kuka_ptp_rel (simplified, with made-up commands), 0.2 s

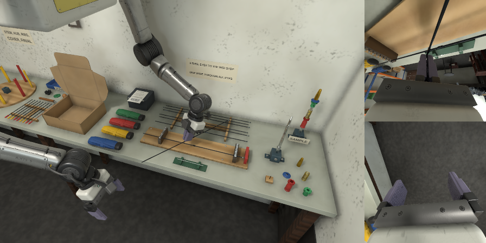R joints -35 19 -15 102 -6 -40 28, 195 -260 98, 43 0 -91, 0 -100 0, 94. L joints 5 10 -29 71 33 -77 71, 339 122 72, -21 -28 -94, 79 -61 1, 2. Torso joints 650. Base. Camera 535 -520 742, -25 72 -65, 95 32 -1

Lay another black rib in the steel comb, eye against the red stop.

L: PTP_REL {A1 5.11, A2 0.80, A3 -8.00, A4 -3.89, A5 0.87, A6 -4.78, A7 -16.91}
L: GRIP(0.3)
